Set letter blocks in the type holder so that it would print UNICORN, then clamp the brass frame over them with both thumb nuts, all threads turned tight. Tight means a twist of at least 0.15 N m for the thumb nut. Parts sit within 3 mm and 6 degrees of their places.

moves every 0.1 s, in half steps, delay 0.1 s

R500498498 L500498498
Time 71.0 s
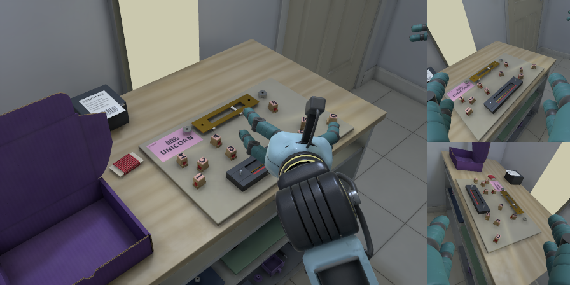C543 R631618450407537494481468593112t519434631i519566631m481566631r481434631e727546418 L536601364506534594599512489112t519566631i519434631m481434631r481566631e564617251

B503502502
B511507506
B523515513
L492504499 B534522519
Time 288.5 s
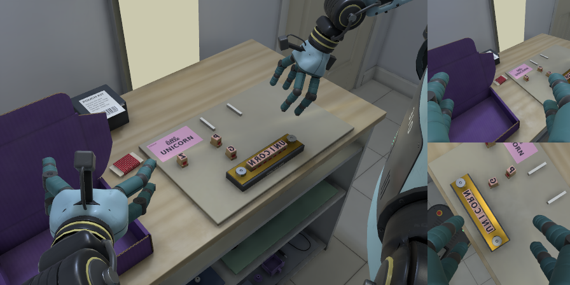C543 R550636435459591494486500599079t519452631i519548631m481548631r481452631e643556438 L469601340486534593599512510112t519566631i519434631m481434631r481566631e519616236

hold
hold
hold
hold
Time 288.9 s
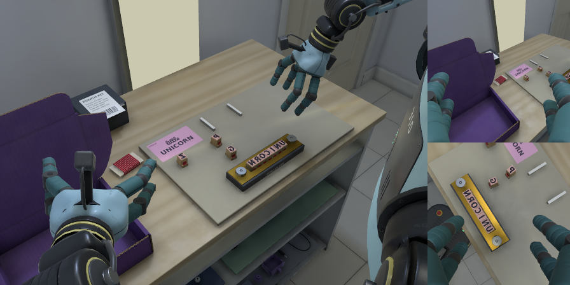C543 R550636435459591494486500599079t519452631i519548631m481548631r481452631e643555438 L469601340486534593599512510112t519566631i519434631m481434631r481566631e519616236

hold
hold
hold
hold
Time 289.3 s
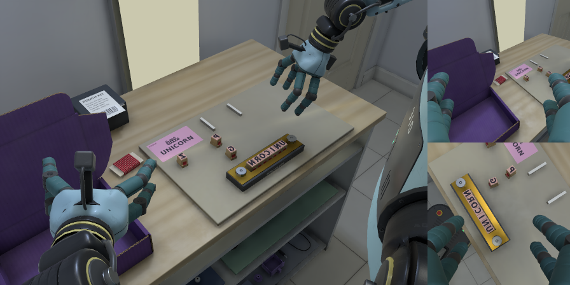C543 R550636435459591494486500599079t519452631i519548631m481548631r481452631e643555438 L469601340486534593599512510112t519566631i519434631m481434631r481566631e519616236

done
